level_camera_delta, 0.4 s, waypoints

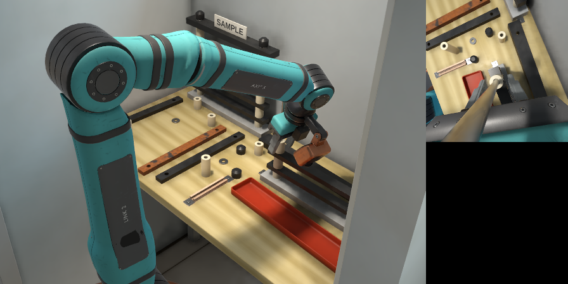R 180 820 1160, -20 93 30, 84 0 55, 46. Camera 945, 0 57 82, 100 0 0

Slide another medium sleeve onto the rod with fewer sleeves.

R502496503498500503500
